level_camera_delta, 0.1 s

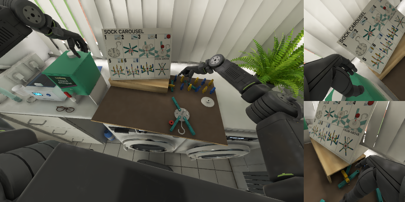R 197 446 490, -50 84 -23, -36 4 93, 60, tips 13 -11 103, 13 86 105, 5 37 63, -8 34 55, -18 33 50. L -344 270 484, 0 100 0, -30 0 -96, 36, tips 12 -15 104, 17 -63 105, 3 -64 105, -10 -64 102, -23 -66 92. Base. Head 13 54. Camera 574, 0 81 58, 100 0 0

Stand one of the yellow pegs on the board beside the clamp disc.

R498501501500503499497t500503501i499497501m500499500l500500500 L500500500500500500499t500501500i500500500m500501500l500500500 B500500500
